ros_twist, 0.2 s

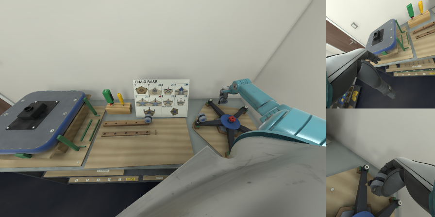R 343 -737 169, -4 -3 -100, 71 -70 0, 40, tips 15 19 124, 21 74 125, 4 75 125. L 369 425 347, 0 0 -100, -100 0 0, 96, tips 15 12 123, 21 -106 124, 4 -106 125. Base. Head -34 48. Camera 99 -40 720, 55 -38 -74, -56 -83 0

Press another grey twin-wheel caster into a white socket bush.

right_twist: {linear: {x: 0.000, y: 0.000, z: 0.000}, angular: {x: 0.00, y: 0.00, z: 0.00}}
right_gripper: {position: 0.026}
right_thumb: {thumb_x: 0.000, thumb_y: 0.000, thumb_z: 0.000}
right_index: {index_x: 0.000, index_y: 0.000, index_z: 0.000}
right_middle: {middle_x: 0.000, middle_y: 0.000, middle_z: 0.000}
left_twist: {linear: {x: 0.000, y: 0.000, z: 0.000}, angular: {x: 0.00, y: 0.00, z: 0.00}}
left_gripper: {position: 0.096}
left_thumb: {thumb_x: 0.000, thumb_y: 0.000, thumb_z: 0.000}
left_index: {index_x: 0.000, index_y: 0.000, index_z: 0.000}
left_middle: {middle_x: 0.000, middle_y: 0.000, middle_z: 0.000}
cmd_vel: {linear: {x: -0.108, y: -0.144}, angular: {z: 0.30}}
head: {pan: 0.00, tilt: 0.00}
